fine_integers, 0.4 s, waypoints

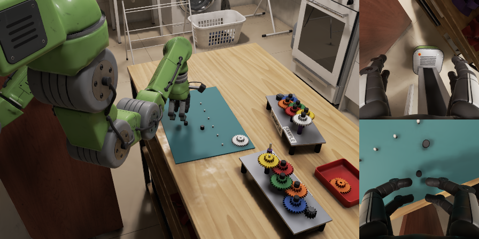R 570 -140 44, 0 0 -100, -97 -26 0, 22, tips 19 -19 130, 18 19 131, -18 19 130, -18 -19 131. L 362 139 106, 0 0 -100, 0 -100 0, 126, tips 18 74 147, 18 -74 147, -18 -74 147, -18 74 147. Base. Camera -285 -589 762, 70 37 -61, 44 -90 -4
56964,-14018,4385,24901,-19137,-2,2242,1851,-1935,13039,1842,1907,13076,-1842,1897,13050,-1842,-1864,13057,36244,13875,10588,31416,-1,-25,12610,1842,7401,14657,1843,-7409,14653,-1842,-7409,14653,-1842,7409,14653,0,0,0

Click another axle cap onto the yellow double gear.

57056,-14211,1472,24903,-19154,-5,2264,1852,-1939,13041,1842,1915,13109,-1842,1933,13007,-1842,-1920,13040,36283,13896,10567,31415,1,-15,12610,1842,7402,14656,1842,-7410,14652,-1842,-7410,14652,-1842,7410,14652,1,-3,1
